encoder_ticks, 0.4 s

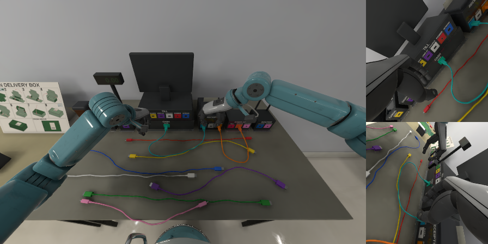R joints 84 44 -76 104 86 -60 -17, 500 -113 146, 10 -3 -99, 30 95 0, 26, tips 15 26 124, 21 67 126, 4 68 125. L joints 48 32 -39 123 30 -99 39, 489 162 124, 2 5 -100, -98 18 -1, 26, tips 16 -26 124, 21 -68 125, 4 -67 126. Torso joints 311. Base. Head 0 46. Camera 147 0 518, 70 0 -72, 0 -100 0
2999,2552,1186,3235,3028,1366,1856,26,15,26,124,21,67,126,4,68,125,2591,2413,1606,3444,2389,917,2493,26,16,-26,124,21,-68,125,4,-67,126,311,0,0,2048,2047,2568

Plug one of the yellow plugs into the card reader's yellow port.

3006,2555,1188,3250,3009,1362,1904,26,15,26,124,21,67,126,4,67,125,2591,2405,1614,3448,2370,875,2543,26,16,-27,124,22,-68,125,4,-67,126,311,0,0,2048,2048,2567
